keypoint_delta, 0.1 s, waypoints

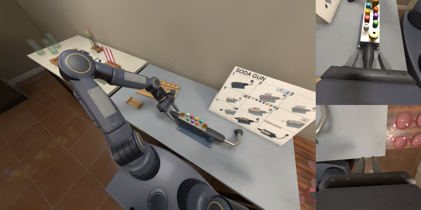R 513 437 -49, 0 100 0, 84 0 -54, 20. L 101 548 325, 59 72 -37, -54 0 -84, 60. Base. Head 33 54. Camera 620, 0 81 58, 100 0 0

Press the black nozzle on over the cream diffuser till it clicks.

R500500500499500500500500500 L471458509499500500500499500 B500500500 E498500
